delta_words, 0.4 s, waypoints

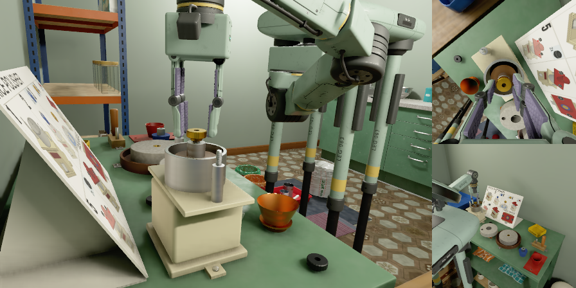R -25 84 427, 0 100 0, -99 0 12, 34. Base. Camera 1135, 1 26 97, 100 -5 0

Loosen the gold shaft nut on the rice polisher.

R right 0 cw 51 B500500500
